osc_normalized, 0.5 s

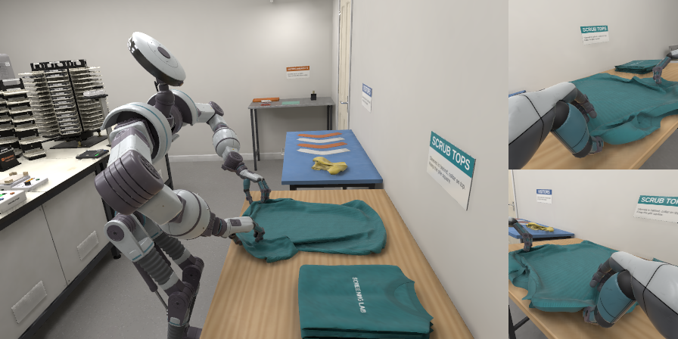R 434 -174 43, 14 45 -88, 93 24 27, 45, tips 22 25 153, 30 91 155, 6 91 154. L 435 170 47, 14 -46 -88, -92 26 -28, 44, tips 21 -26 153, 30 -90 155, 6 -90 154. Base. Camera 632 -1316 763, -12 93 -35, 99 11 -7

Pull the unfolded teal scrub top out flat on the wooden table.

[-0.002, -0.088, 0.232, 0.052, 0.088, 0.276, 0.15, 0.000, 0.000, 0.000, 0.000, 0.000, 0.000, 0.000, 0.000, 0.000, -0.003, 0.093, 0.229, -0.039, 0.089, -0.268, 0.16, 0.000, 0.000, 0.000, 0.000, 0.000, 0.000, 0.000, 0.000, 0.000, 0.000, 0.000, 0.000]
